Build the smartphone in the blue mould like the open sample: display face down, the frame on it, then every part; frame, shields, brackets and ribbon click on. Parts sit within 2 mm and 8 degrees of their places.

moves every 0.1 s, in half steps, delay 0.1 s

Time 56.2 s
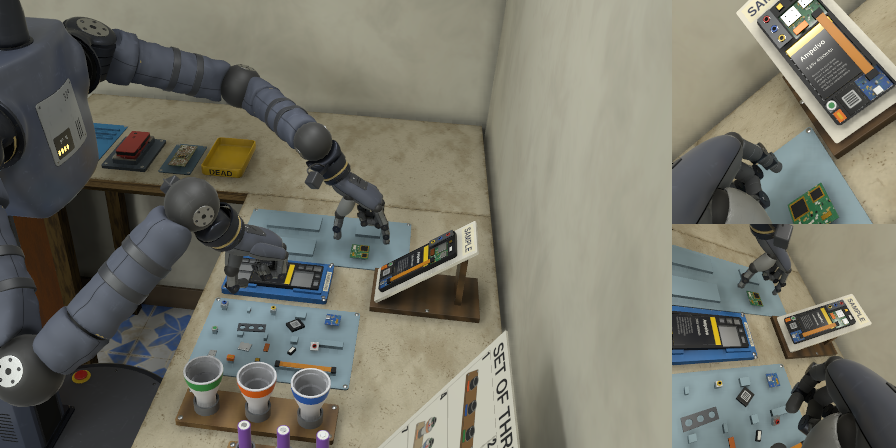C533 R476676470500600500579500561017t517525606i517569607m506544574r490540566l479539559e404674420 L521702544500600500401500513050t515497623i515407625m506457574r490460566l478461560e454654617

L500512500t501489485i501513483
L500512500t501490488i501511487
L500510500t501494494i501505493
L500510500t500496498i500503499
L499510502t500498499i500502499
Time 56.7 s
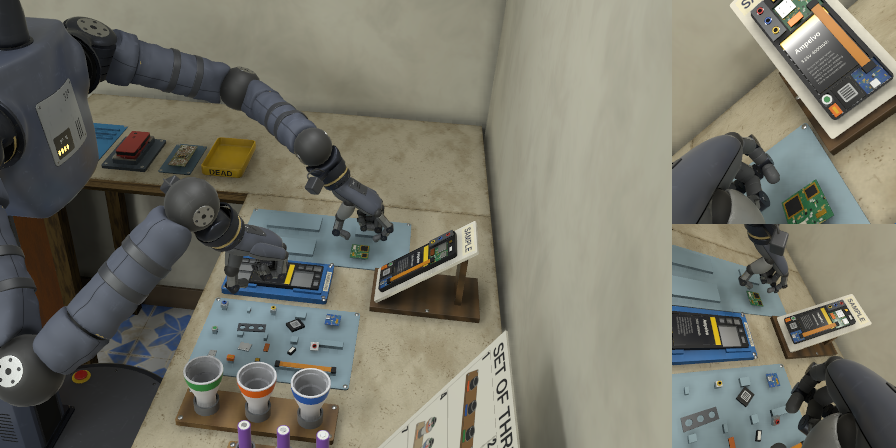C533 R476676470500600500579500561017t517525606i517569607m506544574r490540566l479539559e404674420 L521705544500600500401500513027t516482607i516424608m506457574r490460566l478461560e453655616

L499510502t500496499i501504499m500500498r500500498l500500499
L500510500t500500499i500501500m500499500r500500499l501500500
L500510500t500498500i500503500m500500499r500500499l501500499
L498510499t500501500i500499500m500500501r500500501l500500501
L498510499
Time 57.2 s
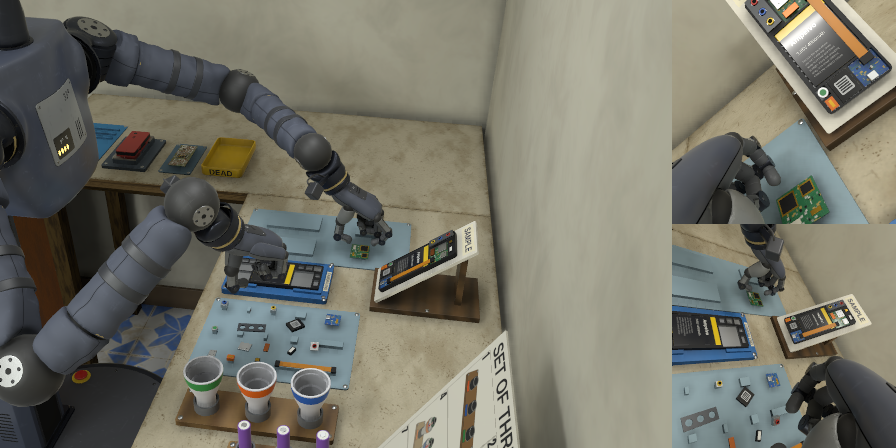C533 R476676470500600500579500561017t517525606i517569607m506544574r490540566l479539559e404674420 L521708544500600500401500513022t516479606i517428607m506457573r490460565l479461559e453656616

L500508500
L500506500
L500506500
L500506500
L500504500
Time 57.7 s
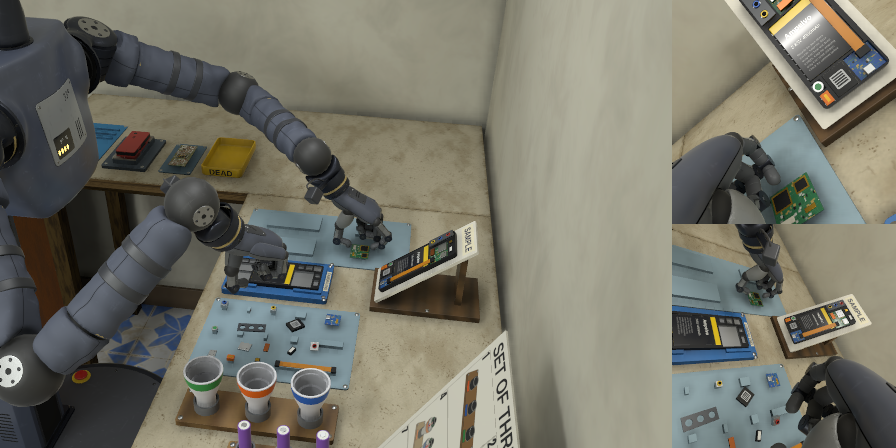C533 R476676470500600500579500561017t517525606i517569607m506544574r490540566l479539559e404674420 L521710544500600500401500513024t516480606i517426607m506457574r490460566l478461560e452657616

L500504500
hold
L500502500
L500502500
L500504500
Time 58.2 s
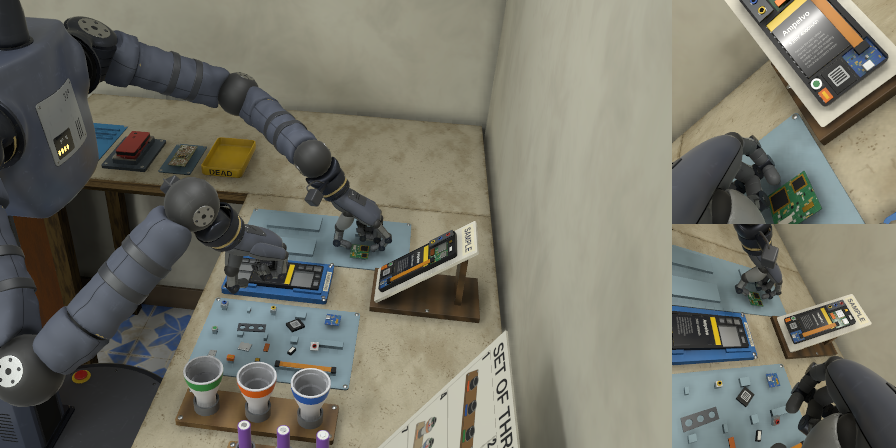C533 R476676470500600500579500561017t517525606i517569607m506544574r490540566l479539559e404674420 L521711544500600500401500513024t516480606i517426607m506457574r490460566l478461560e452658616

hold
hold
Lt500497500i500504500
Li500505500
Lt501496500
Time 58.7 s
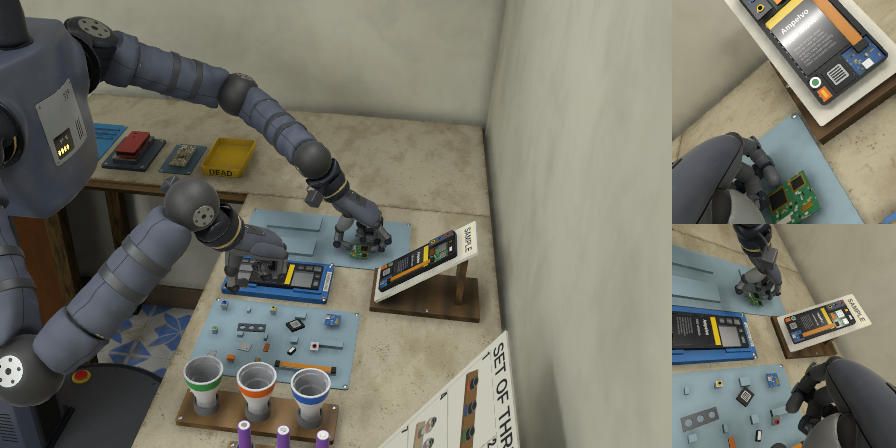C533 R476676470500600500579500561017t517525606i517569607m506544574r490540566l479539559e404674420 L521711544500600500401500513020t516478606i517429607m506457574r490460566l478461560e452658615

Lt501499500i500500501
Lt500499500i500502500r500500499l501500499
Lt500498500i501504499m500500497r500500497l501500497
Li501504498
Lt500496499i501505498m500500497r500500497l500500497
Lm500500497r500500497l500500498
Li500504499m500500497l500500498
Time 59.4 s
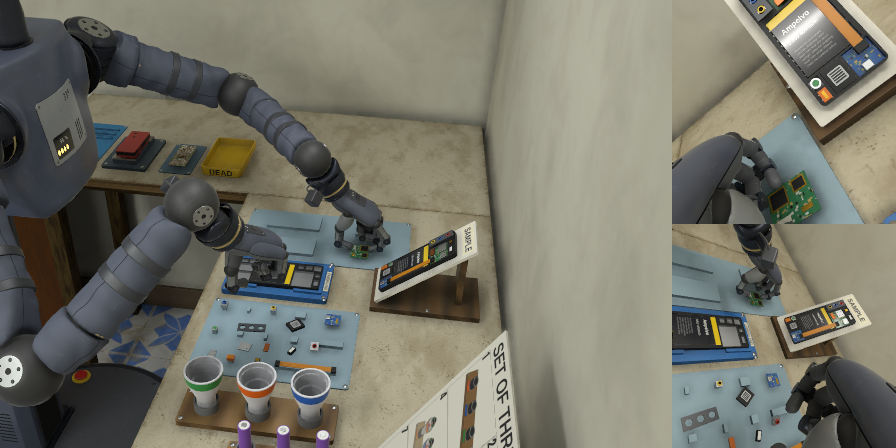C533 R476676470500600500579500561017t517525606i517569607m506544574r490540566l479539559e404674420 L521711544500600500401500513019t517477606i517430607m506457571r490460563l479461557e452658616

Lm500500497r500499498l500499498
hold
L500498500
L500490500
L497474498501500498500
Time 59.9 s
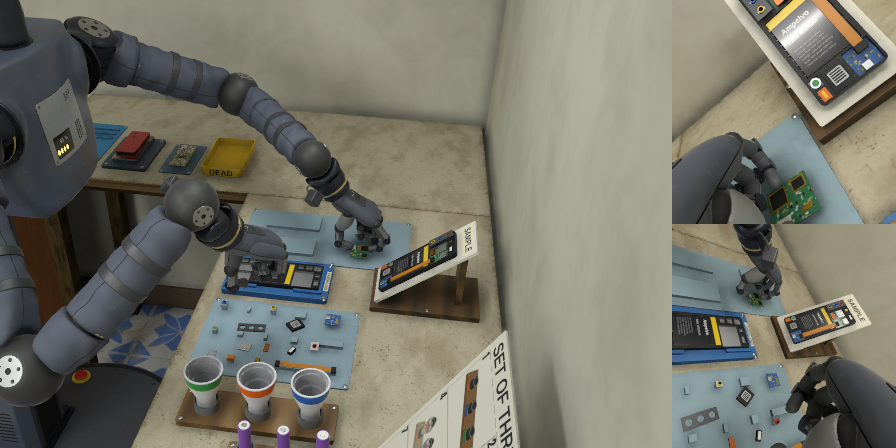C533 R476676470500600500579500561017t517525606i517569607m506544574r490540566l479539559e404674420 L520711544500600500401500513018t517476606i517430608m506457567r490459560l479460554e452657616

L490458490504500495500
L466450468508500493500e514480488
L444452446511500493500e518484471
L426470426513500493500e518496451
L416490419515500491500e516508434
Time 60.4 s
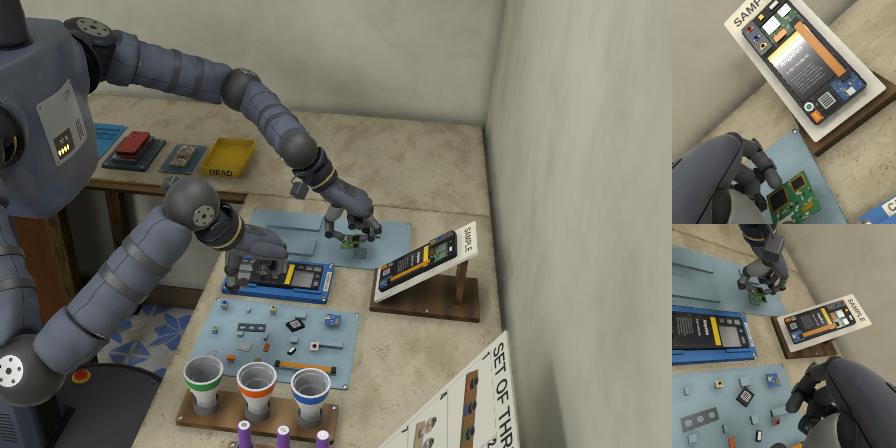C533 R476676470500600500579500561017t517525606i517569607m506544574r490540566l479539559e404674420 L512700536505600506401504513018t517476606i517431608m506457567r490459560l479460554e456654610

L415504418515500491500e512516426
L423514427511500493500e508520425
L445522450505500497500
L473526473503500500500
L489518491
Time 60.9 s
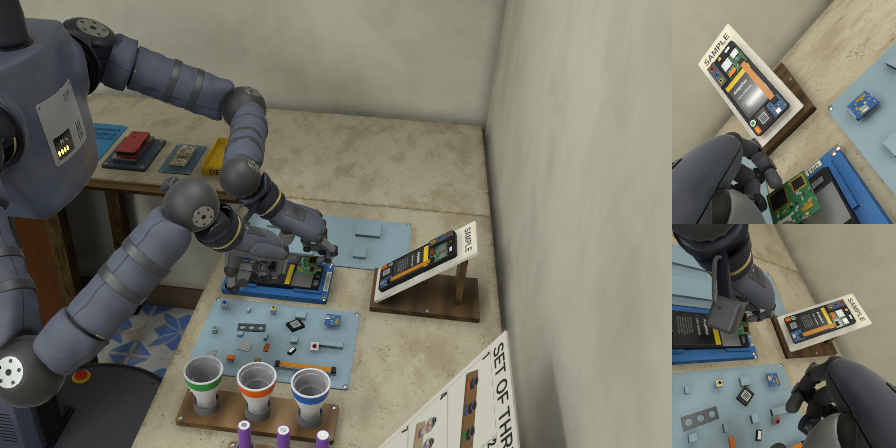C533 R476676470500600500579500561017t517525606i517569607m506544574r490540566l479539559e405675420 L493703518511598515401509514018t517476606i517431608m506457567r490459560l479460554e457659595

hold
L500500500
hold
hold
L502506501496500502500
L502512501493500502500
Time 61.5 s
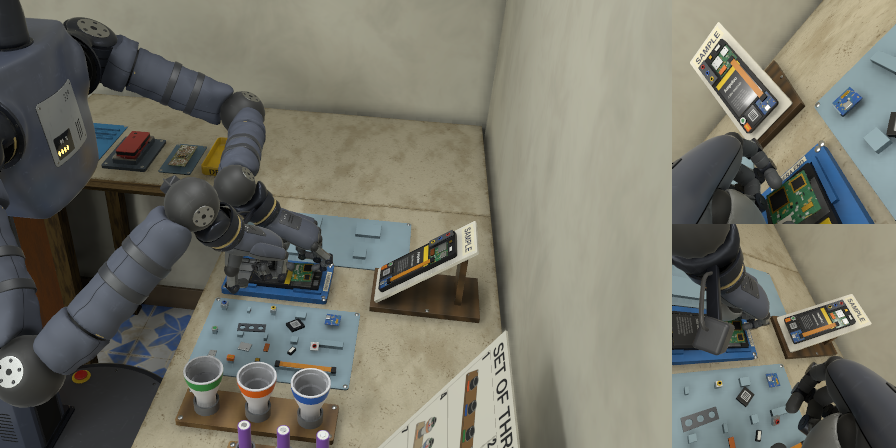C533 R476676470500600500579500561017t517525606i517569607m506544574r490540566l479539559e405675420 L493704517511598515401509514018t517476606i517431608m506457567r490459560l479460554e457660595

L502512501
L500510500
L500506500
L498504499
hold
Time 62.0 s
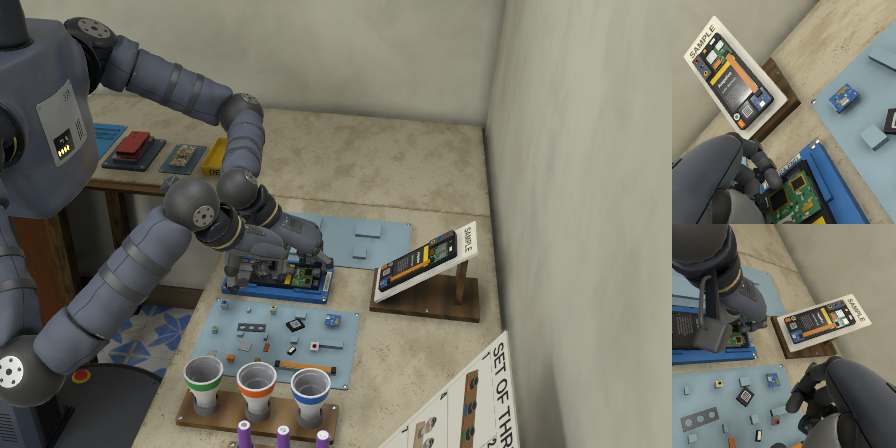C533 R476676470500600500579500561017t517525606i517569607m506544574r490540566l479539559e405675420 L493707517510599513401508513018t517476606i517431608m506457567r490459560l479460554e456661596

L497500498
L497500498
L497500498499500502500
L498502499498500506500
L500502500497500510500
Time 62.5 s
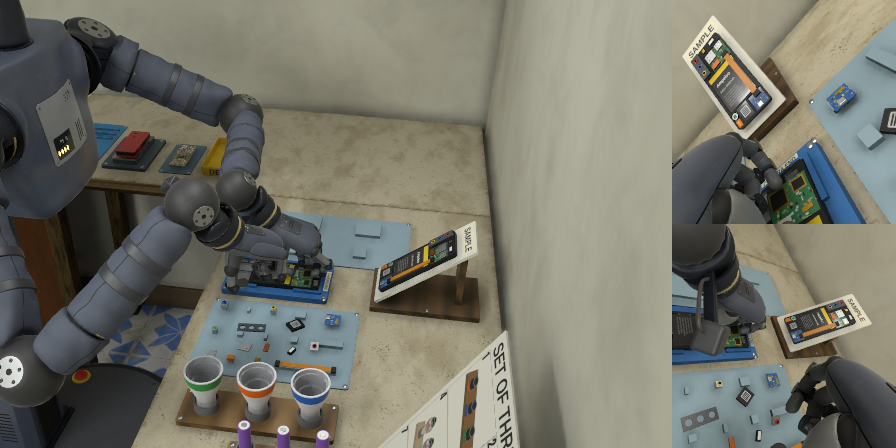C533 R476676470500600500579500561017t517525606i517569607m506544574r490540566l479539559e405675420 L492707517509599512401507513017t516475606i517432607m506457567r490459560l479460554e456662595

L502502501497500513500t501497500i501504499m500499499r499499499l500500499
L502502501497500513500
L502502501
Li500503499
Lt500499500i500501500
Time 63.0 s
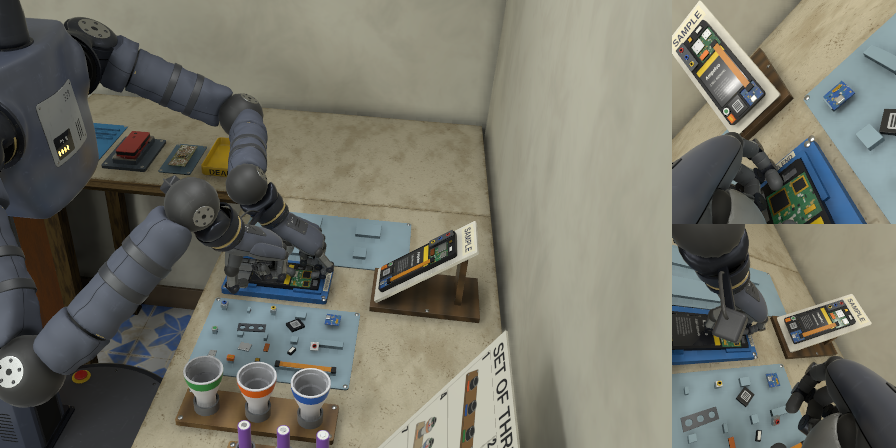C533 R476676470500600500579500561017t517525606i517569607m506544574r490540566l479539559e405675420 L493708517500600510401499513017t517475607i518432607m506456566r490458559l478460554e456662596

Lt500501500i500499500
Lt500502500i500497500
Lt499504500i499496500
hold
Li500497500
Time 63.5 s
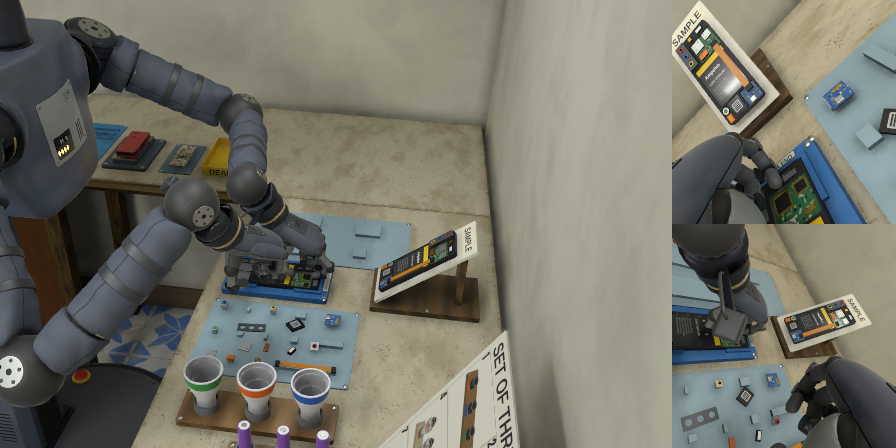C533 R476676470500600500579500561017t517525606i517569607m506544574r490540566l479539559e405675420 L493708517500600510401499513021t517478607i517429607m506456566r490458559l478460554e456662596

Li500498500
hold
hold
R514508508500494500500 L500496500i500499501
R531520519500482500500 L500490500
R555538533500462500500 L502476501500504500500m500501503r500500502l500500502
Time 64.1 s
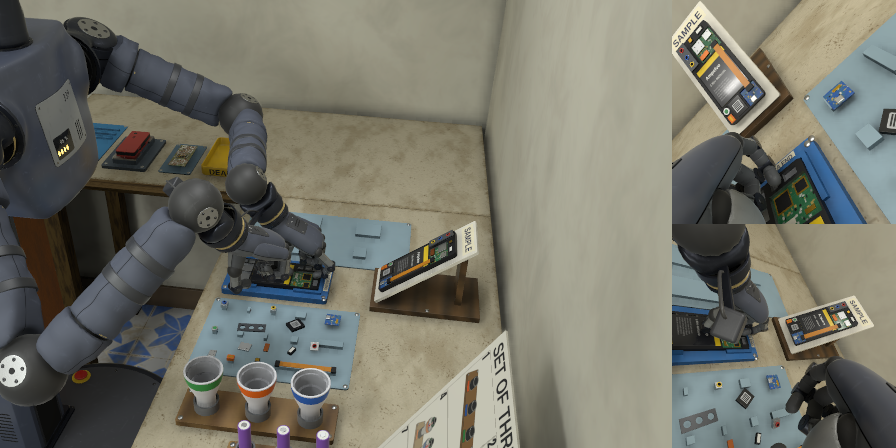C533 R479678472500600500575500566017t517525606i517569607m506544574r490540566l479539559e407675422 L492707517500599510401499513024t516479607i517427608m506456566r490458559l478460554e456661596

R575552546500444500500 L500458503499508502500m500501505l500501504e510474510
R585562554500432500500 L498434506497516500500m500500506e513462523
R586568555501428498500 L492416514497524500500r500500502l501501503
R579576549501436498500 L483406528497532500500m500500503r500500502l501500502
R566578542500452497500 L475408544496538502500r500500502
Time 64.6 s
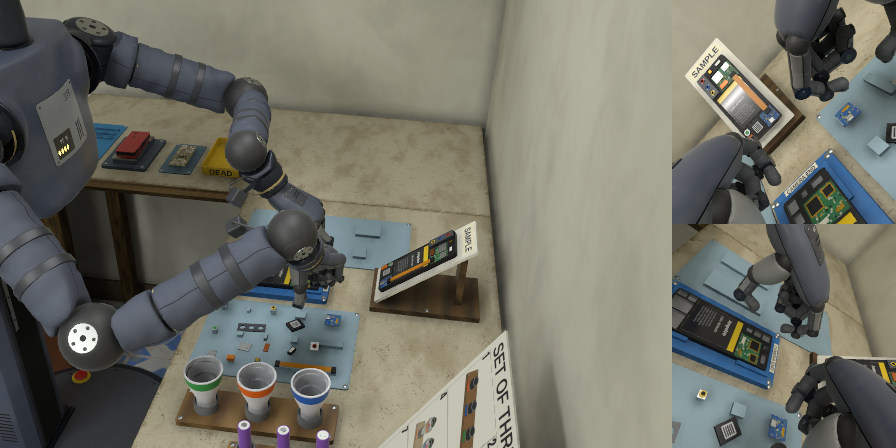C533 R500695485499600500526500597017t517525606i517569607m506544574r490540566l479539559e427670438 L491688520502600508405499531023t516479607i517427608m506456573r490458563l479461558e458652604

R540566526500474497500 L463432567495542503500r500500502l500500501
R517546511 L452458584495544503500l500500501
R503524502 L446480595496544502500r500501501e442478630
L445494596496544502500r500501501
L443502598496540505500
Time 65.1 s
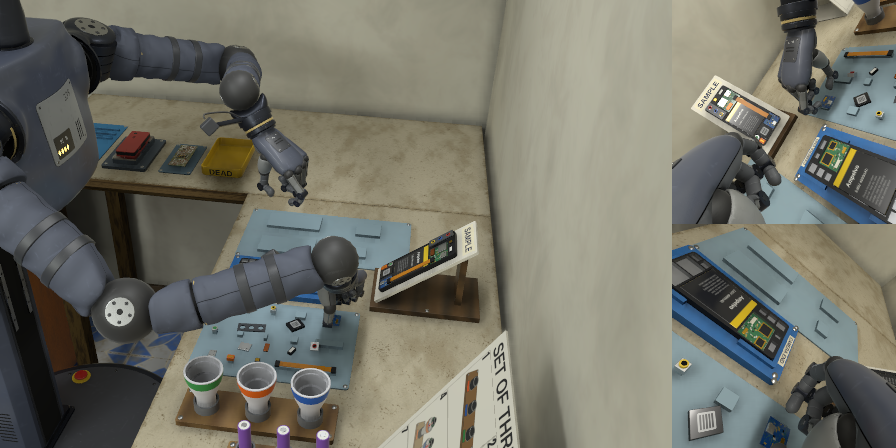C533 R506706489500600500515500599017t517525606i517569607m506544574r490540566l479539559e431670446 L478678542503600503425500566023t516480607i517427608m506457574r490459565l478461559e446645635

L445504599496536505500r500501501
L449506595496530505500
L451510586498522503500
L465516561500512503500
L481520534500504503500
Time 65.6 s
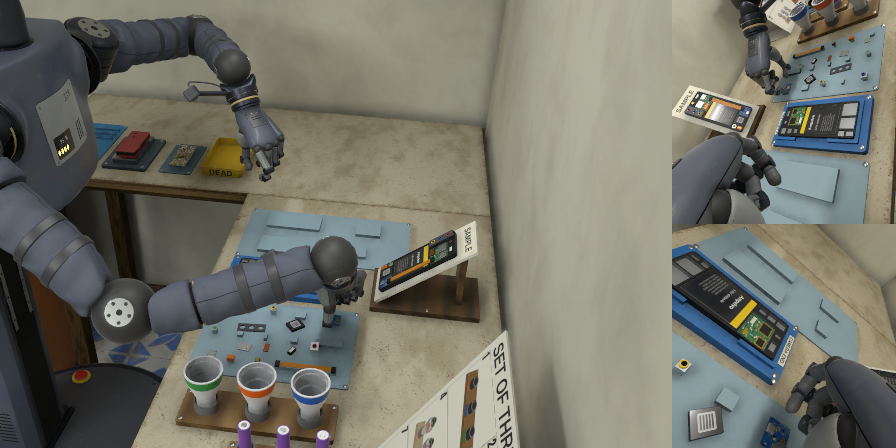C533 R506706489500600500515500599017t517525606i517569607m506544574r490540566l479539559e431670445 L465680565501600500443500582023t516480607i517427608m506457574r490460566l478461559e421638658

L493516512
hold
hold
hold
R500508500
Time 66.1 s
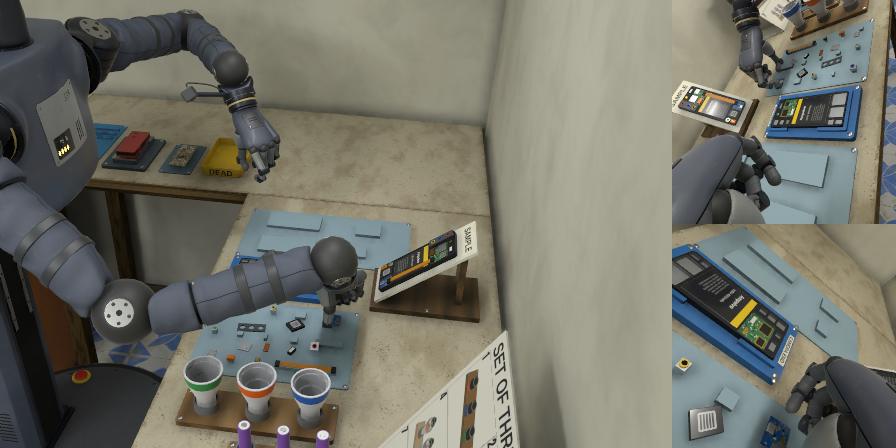C533 R506706489500600500515500599017t517525606i517569607m506544574r490540566l479539559e431670445 L464682566500600500443500582023t516480607i517427608m506457574r490460566l478461559e418637660

R500516500
R500522500
R500522500
R500516503500502500500
R500508503
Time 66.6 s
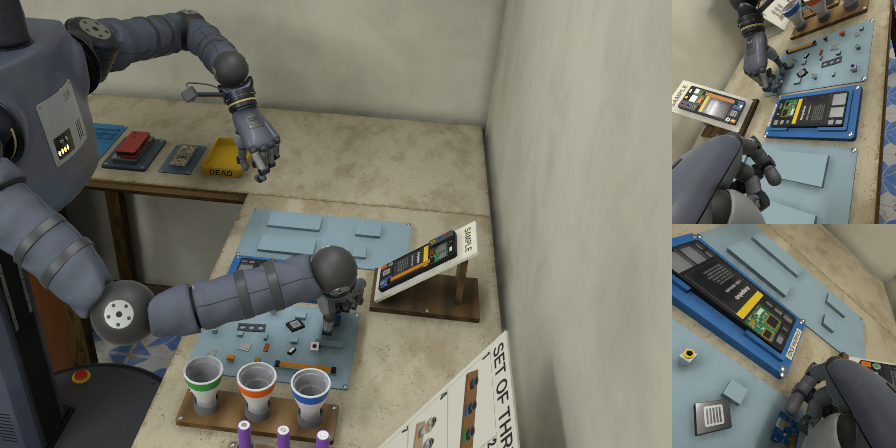C533 R506711489500600500515500599017t517525606i517569607m506544574r490540566l479539559e430671446 L464682566500600500443500582023t516480607i517427608m506457574r490460566l478461559e419637660

hold
hold
Rt500504500i500496500
Rt500505500i500495500
hold
Rt500501500i500501500
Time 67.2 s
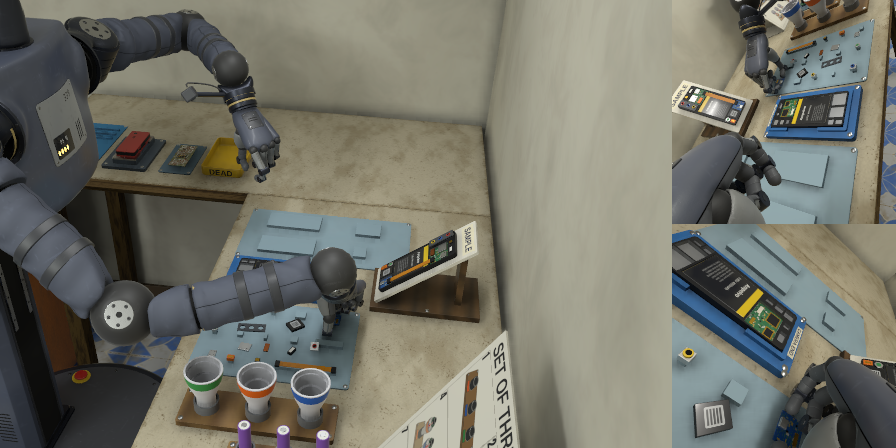C533 R506711489500600500516500599012t517528606i517567608m506543574r490540566l479539559e430671446 L464682566500600500443500582023t516480607i517427608m506457574r490460566l478461559e419637660

Rt500499500i501498499r500500499
Rt500501499i501496498m500500497r500500497l500500498
Rl501500497
Rt500503499i500494498m500500497r500500497
Rt500503499m500500497r500500497l501501497
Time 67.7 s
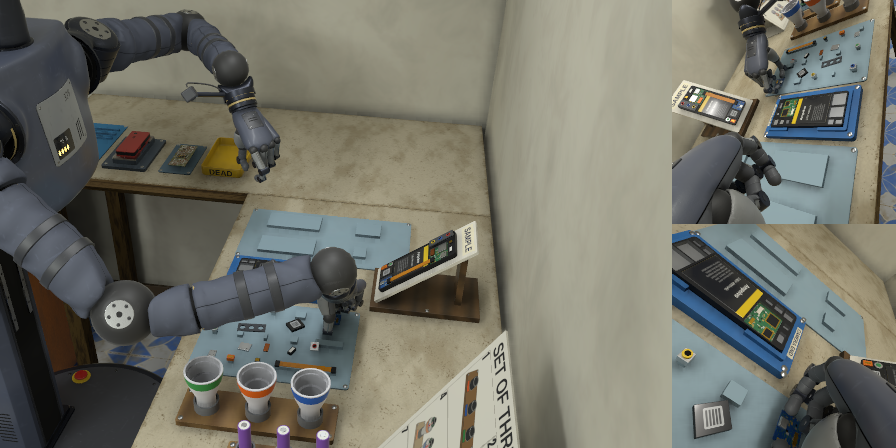C533 R506711489500600500516500599012t517528606i517566607m506544571r490540563l479539557e430671446 L464682566500600500443500582023t516480607i517427608m506457574r490460566l478461559e419637660

R500500497m500500497r500500497
Ri501495498m500500497r500500497l500500498
Rm500500497r500500497l500500498
R500498497m500500497l500500498
R500490497m500500497r500501498l500501498
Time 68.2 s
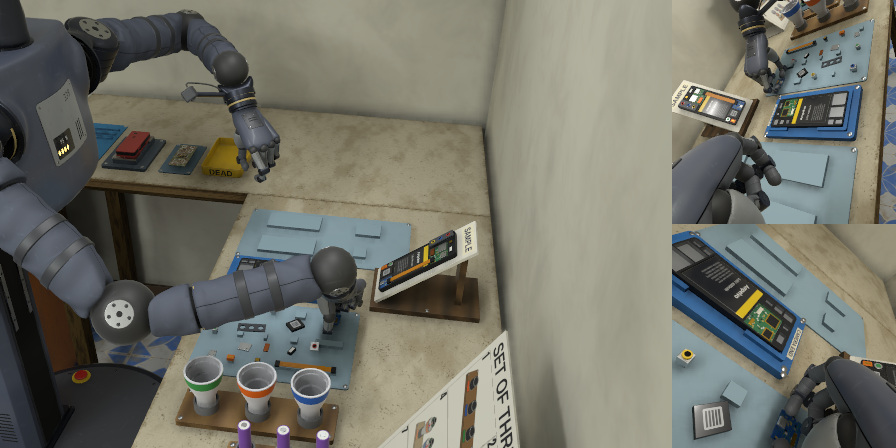C533 R506711490500600500516500599011t517529606i517566608m506544566r490540559l479540553e430671446 L464682566500600500443500582023t516480607i517427608m506457574r490460566l478461559e419637660

R496472499
R489456504502498501500t501503499i501495498m500501498r500501498l500501498
R464448523505496504500r499501499
R438448540508496506500t500504499m500501498l500501499
R415466553509494507500r500502499
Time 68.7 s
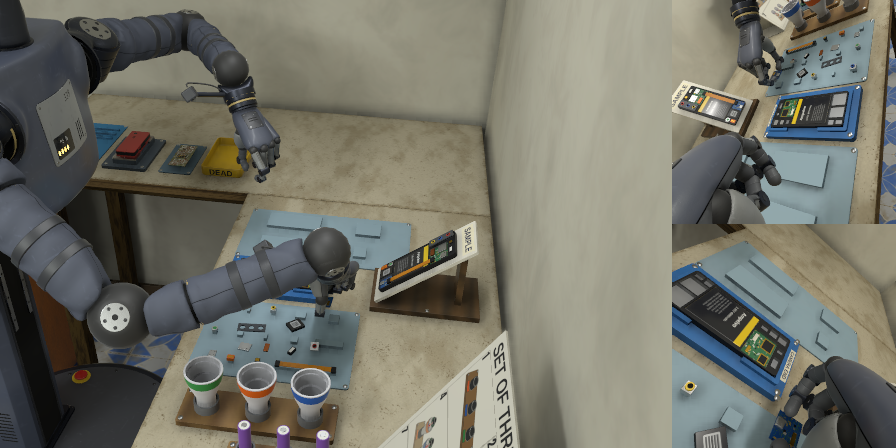C533 R498700494498600503514497599012t518528606i518565607m506545563r490541557l478541551e428672444 L464682566500600500443500582023t516480607i517427608m506457574r490460566l478461559e419637660

R402486560511494506500
R397498564511494506500
R398502565511494509500
R402512563509494507500
R413522556508496506500
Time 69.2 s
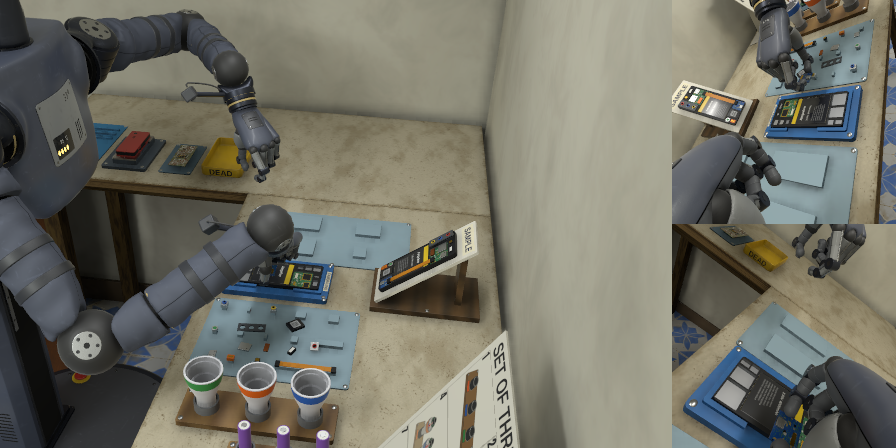C533 R471699511492599512508489599012t517528607i518565607m506545562r490543556l478542551e415684443 L464682566500600500443500582023t516480607i517427608m506457574r490460566l478461559e419637660

R440530537
R471532518
R491520505
hold
hold
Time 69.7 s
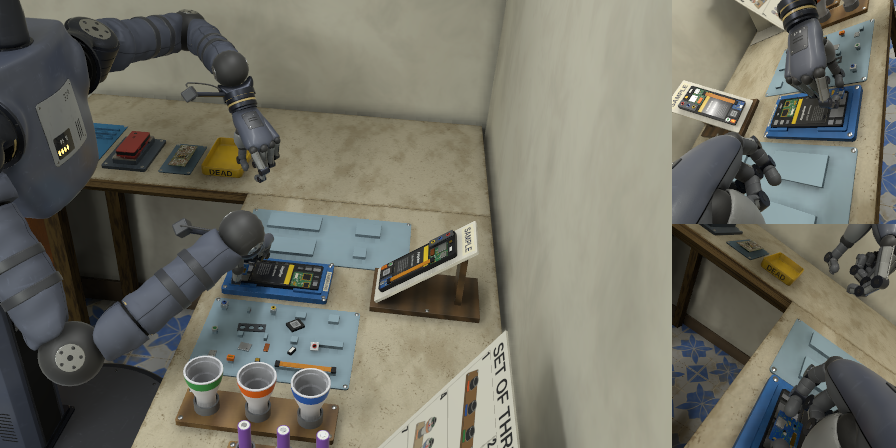C533 R463705517490599513508487599012t517528607i518565607m506545562r490543556l478542551e409689443 L464682566500600500443500582023t516480607i517427608m506457574r490460566l478461559e419637660

R500500500
R500500500500500503500
R503502500501500508500
R503502500500500516500
R503502500501500521500
R502502501502502520500
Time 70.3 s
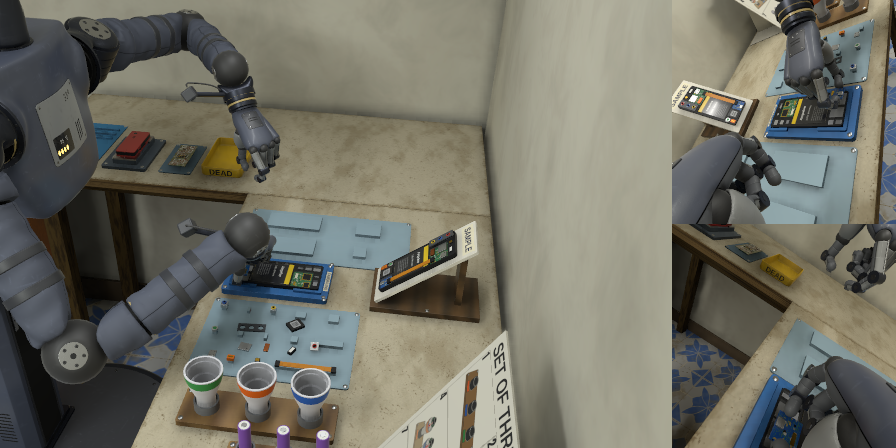C533 R463705516482597514509488599012t517528607i518565607m506545562r490543556l478542551e412688445 L464682566500600500443500582023t516480607i517427608m506457574r490460566l478461559e419637660

R500504500501502511500
R498508499
R500508500
R500508500
R500506500
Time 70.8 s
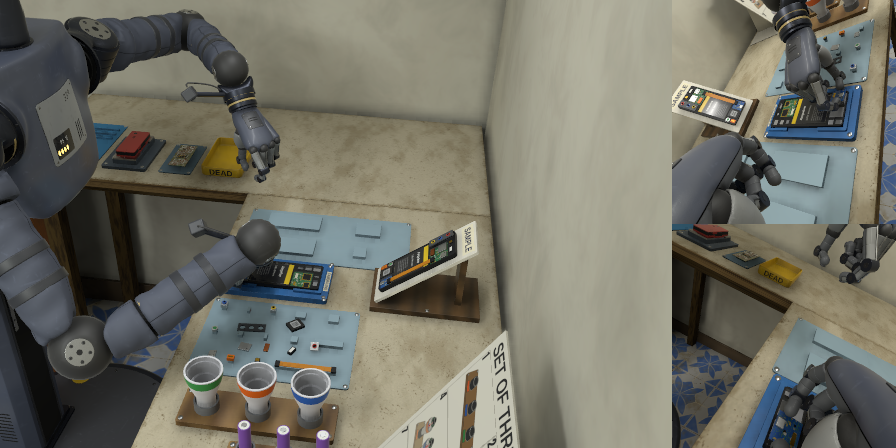C533 R462707517475596515511488599012t517528607i518565607m506545562r490543556l478542551e412688446 L464682566500600500443500582023t516480607i517427608m506457574r490460566l478461559e419637660

R501504498
R501502498t500503498i500497499m500500501
R502502497m500500502r499500501l501500501
R502502497
R502502497
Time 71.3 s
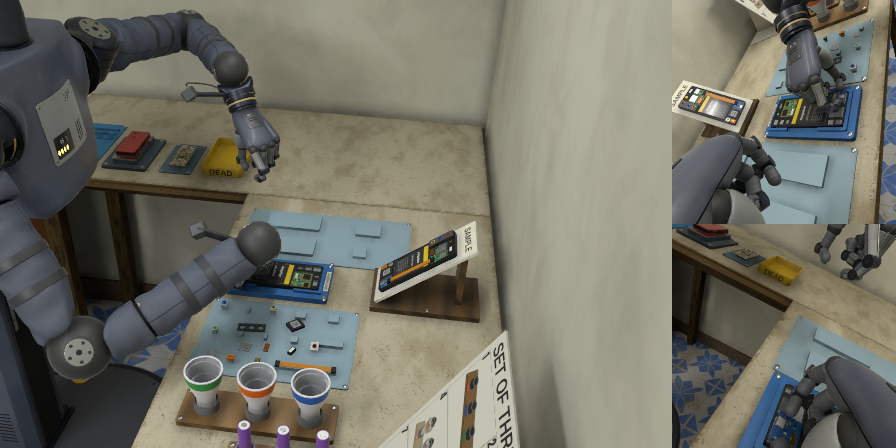C533 R463708516475596515511488599011t518529606i517566608m506545564r490543556l478542551e412688445 L464682566500600500443500582023t516480607i517427608m506457574r490460566l478461559e419637660

R501502498493500499500i501496499m500499501r500499501l500499501
R500502500485498496500
R499502502482498496500t500503500i501496499
R498500503484500498500t500503500i500496499m500501499r500501499
R499500502491500498500i500497499l500501499
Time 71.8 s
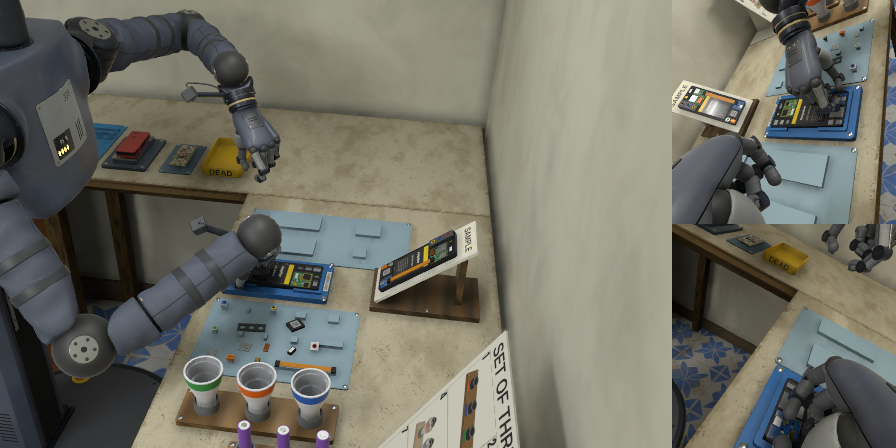C533 R463708516477597505510498599006t518532605i518561607m506544565r490542558l478541552e415687446 L464682566500600500443500582023t516480607i517427608m506457574r490460566l478461559e419637660

R499500502t500503500i500497500
Rt500503500m500500499r500501499
R500500500t500502502i500498502m500499510r500497509l501497508
R500498500t500497501i499504501m500499507r500498506l501498506
R500490500
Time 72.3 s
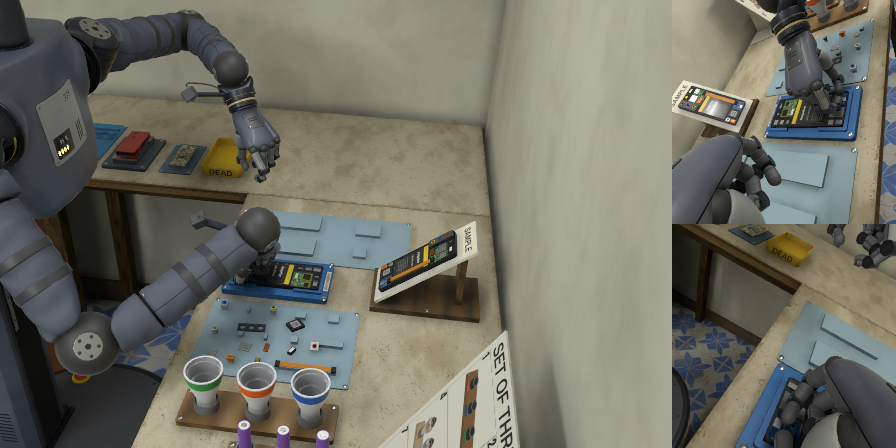C533 R463708516477597502510500600000t518536606i518557607m506544569r490541561l478540556e415686446 L464682566500600500443500582023t516480607i517427608m506457574r490460566l478461559e419637660

R500482500m500500502r500500502l500500502
R500478500m500500502
R500480500m500500502r500500502
Rm500500502r500500502
Rm500500502
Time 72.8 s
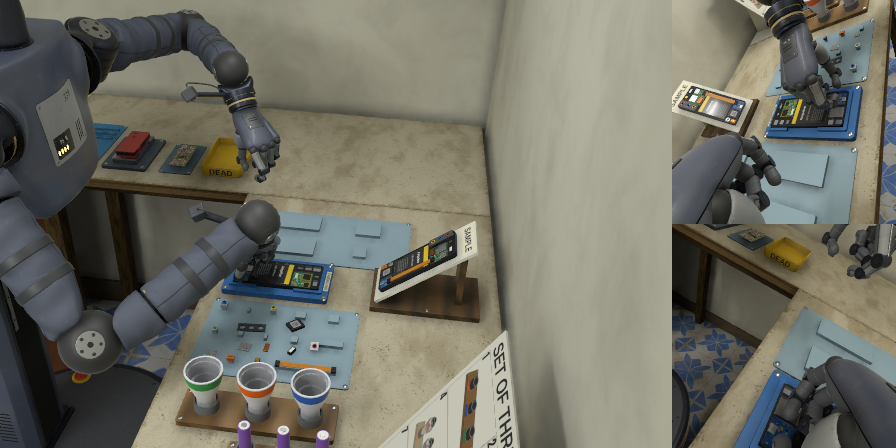C533 R463704516477597502510500600006t517532606i518562607m506544573r490541565l478539559e416685446 L464682566500600500443500582023t516480607i517427608m506457574r490460566l478461559e419637660

hold
hold
R500496500
R500490497
R497482488500500497500
R494476475498500496500
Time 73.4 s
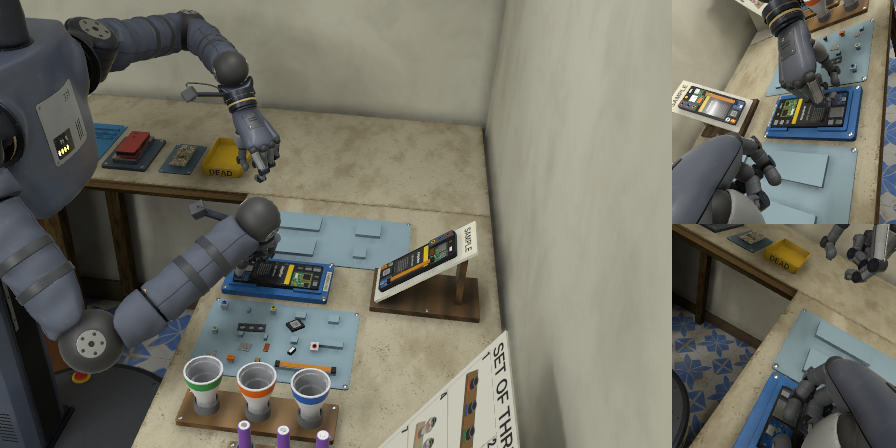C533 R463702515477597502510500600006t517532606i518562607m506543574r490540566l478539559e417685445 L464682566500600500443500582023t516480607i517427608m506457574r490460566l478461559e419637660

R490478449499502492500t500503499i500498499m500500499r500500499
R485486425498502486500t500500501i500500501m500500501r500499500
R480494406499502482500t500502499i500498499m500500499r500500499
R478500399499502479500t501504499i501496499m500500497r500500497l501500497
R478512402498504480500t500499500i500499500m500501500r500501500l501500501
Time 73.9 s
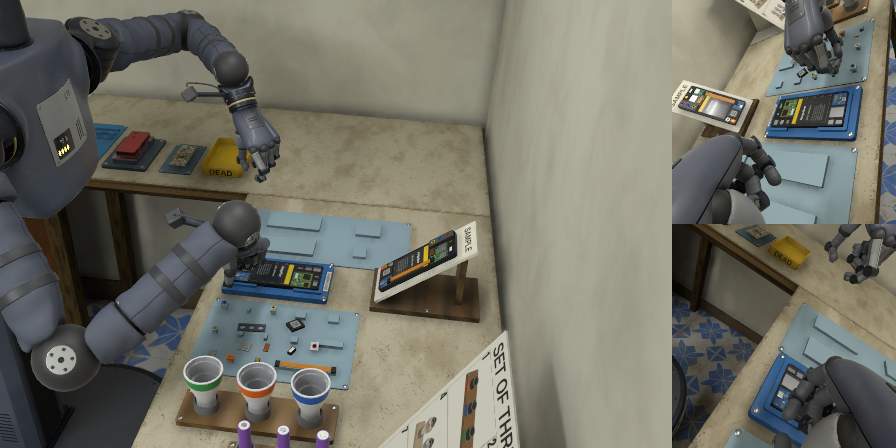C533 R460698497490599502512499599003t518534606i518561607m506543574r490540566l478539559e404683428 L464682566500600500443500582023t516480607i517427608m506457574r490460566l478461559e419637660

R482522412497502485500t500498501i500501501m500500502r500500501
R489528443497500490500m500500502l500500502
R495528473m500500501
R499518492
hold
